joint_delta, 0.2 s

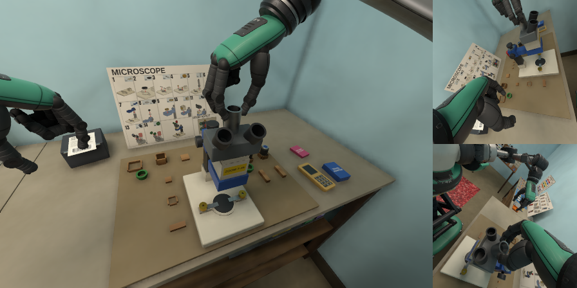R joints 129 56 -87 103 134 -82 -40, 432 -123 314, 3 -1 -100, -7 100 -1, 22, tips 15 28 124, 24 65 125, 6 65 125, -10 41 57, -22 41 52. L joints 128 72 -87 124 108 -71 8, 430 162 262, 0 1 -100, -66 75 0, 34, tips 15 -13 124, 15 -80 126, 6 -44 74, -10 -40 66, -21 -39 59. Torso joints 182. Base. Head -14 26. Camera 183 -23 440, 76 -22 -61, -24 -97 5

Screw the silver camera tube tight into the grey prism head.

R553561476607376590795485t502516496i498493499m499492497r499500500l500501499 L500500500500499500500501t500500500i500500500m500500500r500500500l500500500 B500500500 E500500
